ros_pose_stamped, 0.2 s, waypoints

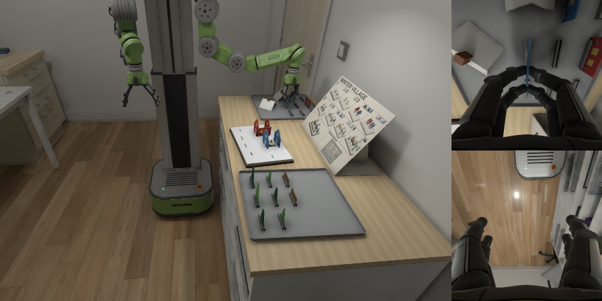R 367 -124 1006, 0 0 -100, 0 100 0, 126, tips 18 -74 147, 18 74 147, -18 74 147, -18 -74 147. L 187 653 929, 0 1 -100, 3 100 1, 0, tips 18 7 146, 18 -5 146, -18 -4 146, -18 5 146. Base. Camera 1531 128 1524, -82 10 -57, 11 99 3
right_pose: {position: {x: 0.3667, y: -0.1243, z: 1.0064}, orientation: {x: 0.000, y: -1.000, z: 0.001, w: 0.001}}
right_gripper: {position: 0.1261}
right_thumb: {thumb_x: 0.0184, thumb_y: -0.0738, thumb_z: 0.1467}
right_index: {index_x: 0.0184, index_y: 0.0736, index_z: 0.1467}
right_middle: {middle_x: -0.0184, middle_y: 0.0736, middle_z: 0.1467}
right_ring: {ring_x: -0.0184, ring_y: -0.0736, ring_z: 0.1467}
left_pose: {position: {x: 0.1866, y: 0.6527, z: 0.9288}, orientation: {x: 0.014, y: 1.000, z: 0.003, w: 0.001}}
left_gripper: {position: 0.0000}
left_thumb: {thumb_x: 0.0180, thumb_y: 0.0073, thumb_z: 0.1458}
left_index: {index_x: 0.0184, index_y: -0.0052, index_z: 0.1460}
left_middle: {middle_x: -0.0184, middle_y: -0.0045, middle_z: 0.1460}
left_ring: {ring_x: -0.0184, ring_y: 0.0051, ring_z: 0.1456}
base: {forward: 0.0000, left: 0.0000, turn_left: 0.000}

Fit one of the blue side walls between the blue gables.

right_pose: {position: {x: 0.3667, y: -0.1246, z: 1.0063}, orientation: {x: 0.000, y: -1.000, z: 0.000, w: 0.001}}
left_pose: {position: {x: 0.2150, y: 0.6378, z: 0.9467}, orientation: {x: 0.063, y: 0.998, z: 0.001, w: 0.003}}
left_thumb: {thumb_x: 0.0181, thumb_y: -0.0168, thumb_z: 0.1313}
left_index: {index_x: 0.0184, index_y: 0.0292, index_z: 0.1225}
left_middle: {middle_x: -0.0184, middle_y: 0.0291, middle_z: 0.1222}
left_ring: {ring_x: -0.0184, ring_y: -0.0265, ring_z: 0.1231}
